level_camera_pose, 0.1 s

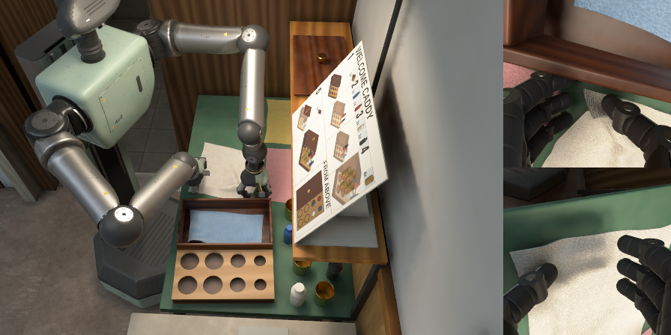R -197 1229 934, 2 86 51, 6 -51 86, 55, tips 0 -37 145, 23 36 146, 0 36 147, -23 35 147. L 6 1237 859, 0 100 -1, -98 0 -20, 26, tips 0 23 145, 23 -20 146, 0 -21 146, -23 -20 147. Base. Camera 2065, 0 78 62, 100 0 0
R451807484502586551506449586055t500500500i500500500m500500500r500500500 L502809465500600499402500480026t500500500i500500500m500500500r500500500 B500500500

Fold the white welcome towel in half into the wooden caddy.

R451808483502586551506449586063t500492500r500501500 L502809465500600499402499481027i500499500m500499500
